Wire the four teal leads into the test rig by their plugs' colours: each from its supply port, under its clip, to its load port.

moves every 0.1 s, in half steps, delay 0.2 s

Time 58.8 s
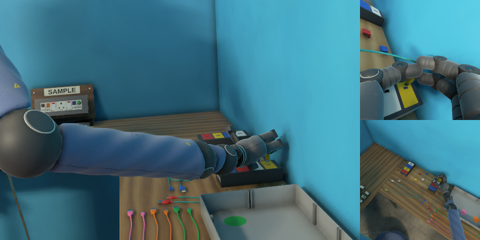C514 R559605593555515582573443462000t500493659i515503661m485505660e430552457

R498498501
hold
hold
hold
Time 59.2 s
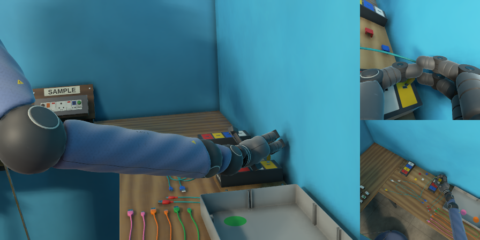C514 R560605593553516583574443464000t500493659i515503661m485505660e432551457

R498496501
R499498498
hold
R497500499
R496500502
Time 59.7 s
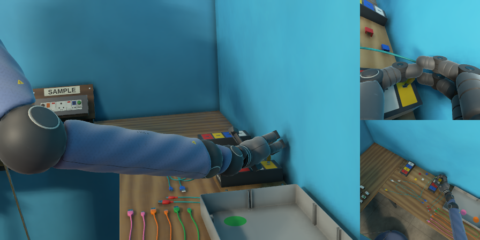C514 R560606593553516583574443464000t500493659i515503661m485505660e432551457

R496500502
R498500501
R498502501
hold
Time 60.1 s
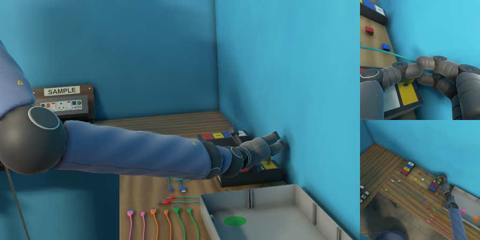C514 R560606592553516583574443464000t500493659i515503661m485505660e432551457

hold
hold
R496498502500498500500
R494498501500494500500
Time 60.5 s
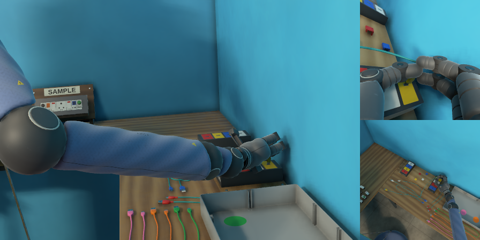C514 R560607592553516583574443464000t500493659i515503661m485505660e432551458

R494498501500492500500
R496498500500494500500
R495498498500494500500
R495500498500494500500
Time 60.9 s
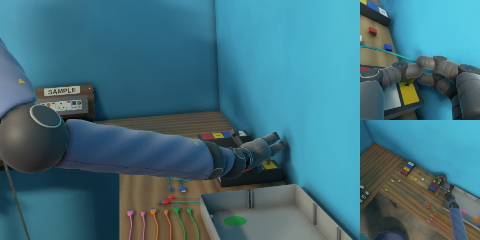C514 R559607593550516585575443466000t500493659i515503661m485505661e432550458

R496500500
hold
hold
hold
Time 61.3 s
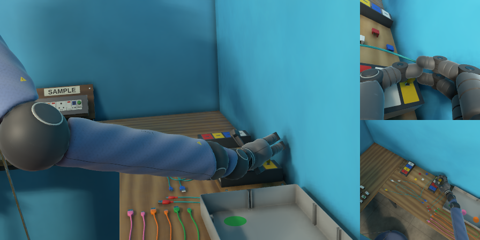C514 R559607592547516587576443469000t500493659i515503661m485505661e433550458

Rt500512492i500491494m500490494
Rt500512491i500490493
R496502500499502507500
R494506496497502515500t500512491
R494510496497502517500
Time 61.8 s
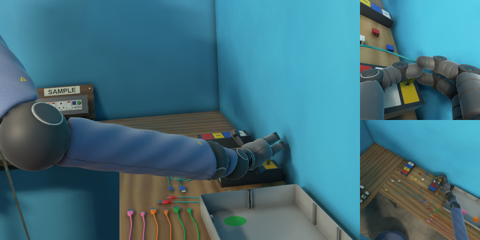C514 R559607592547516587576443469000t500493659i515503661m485506661e433550458

R494516496499502516500
R495522498498502510500m500489493
R492530497
R489536501
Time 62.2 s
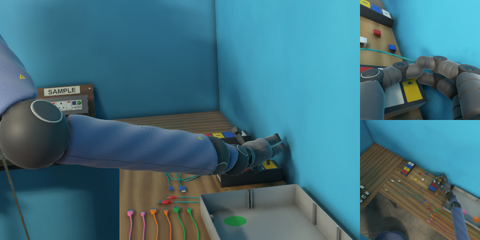C514 R559607592547521586581451468000t500494659i515503661m485507661e434548457

R489538501
R490534503m500485492
R493526504
R491526505
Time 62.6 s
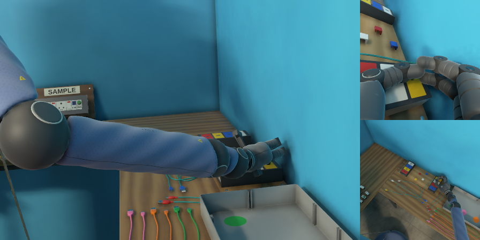C514 R558610592547522586581451468000t500496657i515504660m485510662e434550458

R486526503
R487526500
R489526497
R494526496
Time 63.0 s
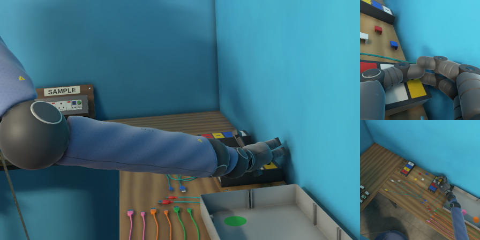C514 R558610592547522586581451468000t500496657i515504660m485510662e434550458

R496526497
R496526500
R492526502
hold
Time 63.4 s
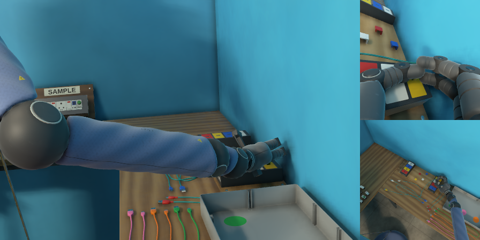C514 R558610592547522586581451468000t500496657i515504660m485510662e434550458

hold
R492518502e500502500
R492510502
R492500502
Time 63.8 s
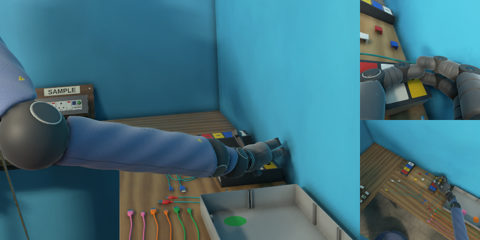C514 R558610592547522586581451468000t500496657i515504660m485510662e434550458

R492494502
R492494502
R492496502
hold
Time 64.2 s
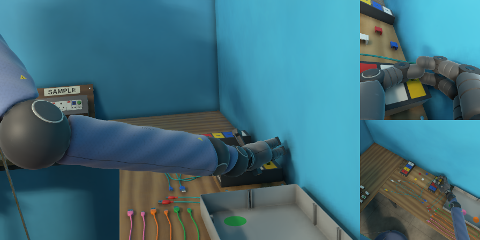C514 R558610592547523585582452468000t500496658i515503660m485509662e434549457

Rt500509494i500491495m500486493
hold
Rt500503496i500497497m500492494
Rt500493499i500508499m500502496
Rt500486502i500515500m500509498
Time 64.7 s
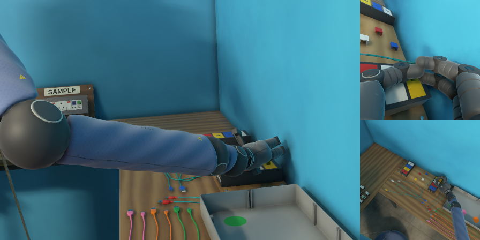C514 R558609591547523586582452468000t500495658i515502660m485508662e434548456

Rt500484503i500517502m500510499
Rt500488502i500515503m500509500
Rt500496500i500511502m500504500
Rt500499499i500505501m500501500
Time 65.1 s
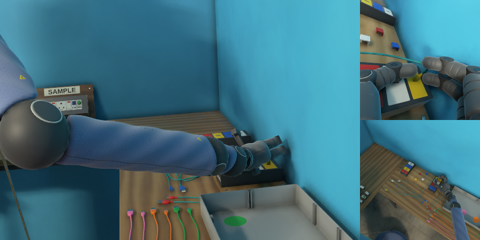C514 R557610592546523586582452468011t500482659i515515659m485517660e434548456

Ri500499500m500499500
Ri500496499
hold
R496496497t500501500
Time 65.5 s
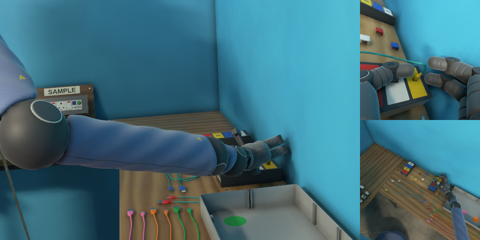C514 R558610592546523586582452468018t500479658i515521661m485519660e434548456

R495494494i500499500
R488490486
R485482479
R482468473
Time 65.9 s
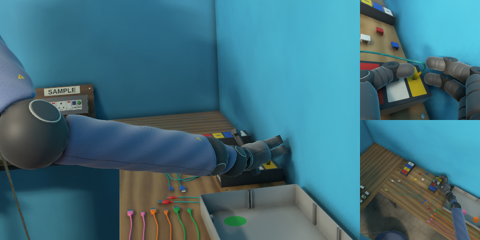C514 R557609590547523586582452468016t500480658i515518660m485518660e433548456

R485456474
R488456486492496493500
R493462499480492483500
R489458517469488471500e527452482
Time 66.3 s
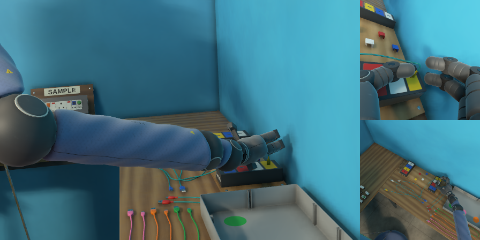C514 R554603585547523585582452469016t500480658i515518660m485518660e430544449

R479454529460484462500
R470460538454480458500
R463474546452476459500
R459488552453474461500
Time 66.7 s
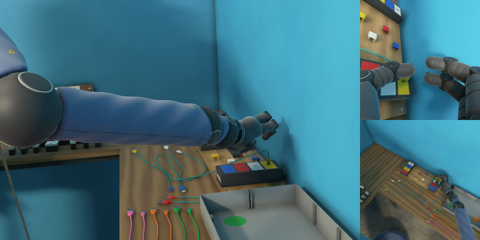C514 R551595589545533583570429490016t500480658i515518660m485518660e434535445

R459494552455472460500
R459494552456470462500
R459494552457468464500e543472523
R460496554457468464500
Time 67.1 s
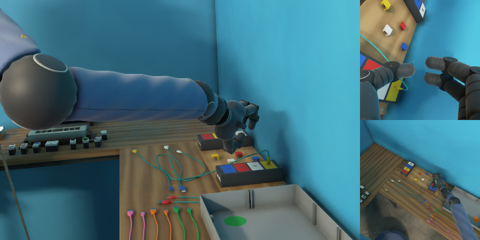C514 R543593599542547577543414528016t500480658i515518660m485518660e441528446

R460494554456466466500
R460494554457464468500
R461494551459460467500
R459496552459458469500
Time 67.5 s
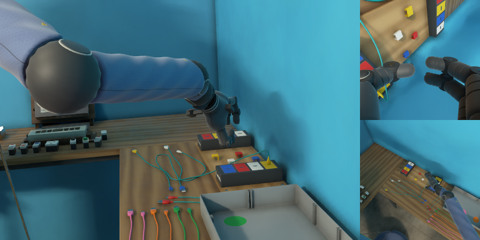C514 R535593610539560570510422561016t500480658i515518660m485518660e450524452

R460494554459458472500
R460494554459458474500e561470563
R460494554459456474500e562468567
R460496554460452475500e560470573
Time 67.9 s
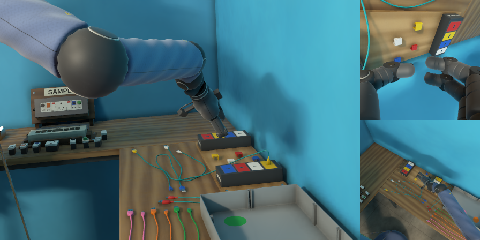C514 R527593619534570563477441578016t500480658i515518660m485518660e461520462

R459496555461450477500e559468575
R460496554462450479500e559464584
R460494554463450481500e557464590
R460496554465448484500e554464596
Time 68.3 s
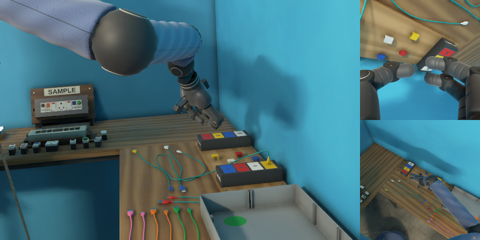C514 R518593632528581552437476573016t500480658i515518660m485518660e473514477

R459498555465446484500e550464598
R460500554468446485500e545462601
R460506554469446487500
R462510553468444490500
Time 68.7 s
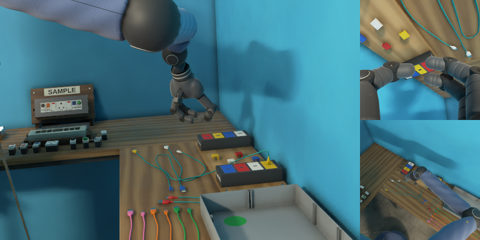C514 R510593642522589540411501546016t500480658i515518660m485518660e485506497

R462516553469442491500
R463520550471442492500
R464526548472442494500
R468530543474442498500
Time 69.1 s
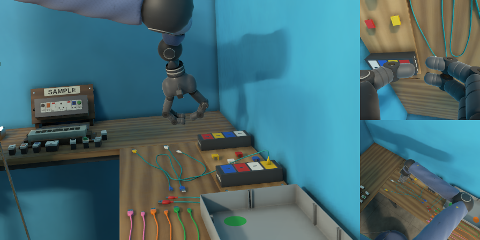C514 R502597653515595528401515503016t500480658i515518660m485518660e492499519

R468536543475440499500
R470538542475440499500e501484607
R472540541476440501500e500464614
R472540537479440504500e497458612
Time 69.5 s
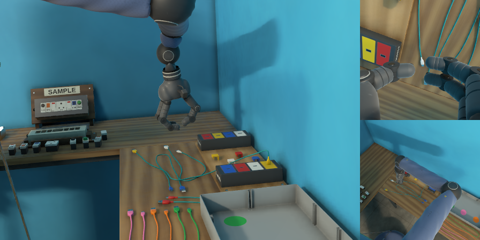C514 R496603661509598517408514464016t500480658i515518660m485518660e494496541

R475536535482444505500e490474599
R481526525487458505500e488492573
R488516515490474503500
R492506506496488502500
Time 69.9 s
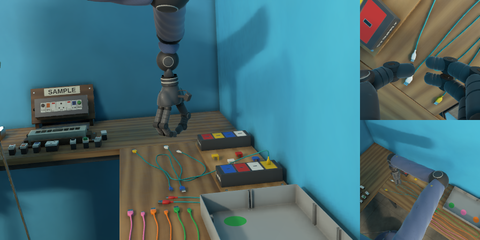C514 R490612668502600503432504426016t500480658i515518660m485518660e494489564

hold
hold
hold
hold
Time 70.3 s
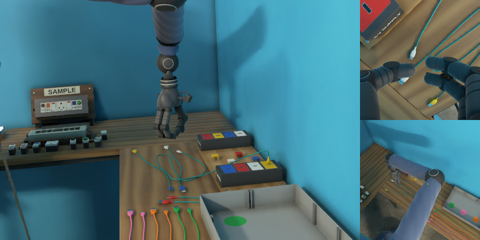C514 R489615670500600500442500419016t500480658i515518660m485518660e492489570

hold
R497500504
hold
hold
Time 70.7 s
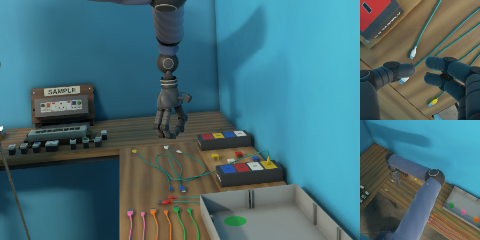C514 R489615670500600500442500419016t500480658i515518660m485518660e492489570

hold
R516514492500498500500t500498500i500502500m500501500
R534532483500496500500
R540542477t500499500
R536540482499498498500m500501500
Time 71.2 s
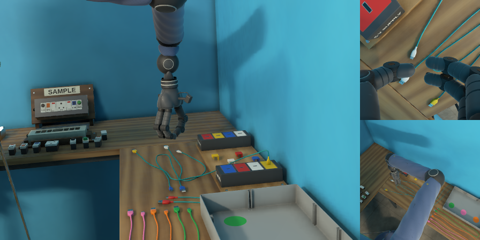C514 R490616670500600500442500418016t500480658i515518660m485518660e492489570

R521540489499498498500
R507540496
R499532498
R498520501
